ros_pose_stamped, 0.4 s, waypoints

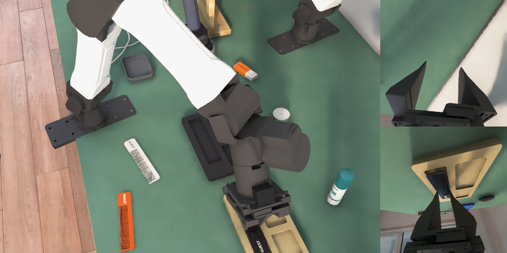R 453 -133 828, 53 -10 -84, 19 98 1, 25. L 397 299 927, 1 1 -100, -4 100 1, 75. Camera 705 -390 1537, -55 29 -78, 48 88 -1
right_pose: {position: {x: 0.4532, y: -0.1334, z: 0.8275}, orientation: {x: 0.093, y: 0.955, z: -0.023, w: 0.280}}
right_gripper: {position: 0.0249}
left_pose: {position: {x: 0.3967, y: 0.2988, z: 0.9272}, orientation: {x: -0.021, y: 1.000, z: 0.003, w: 0.003}}
left_gripper: {position: 0.0750}

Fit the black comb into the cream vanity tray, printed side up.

right_gripper: {position: 0.0359}
left_pose: {position: {x: 0.3967, y: 0.2989, z: 0.9272}, orientation: {x: -0.021, y: 1.000, z: 0.003, w: 0.003}}
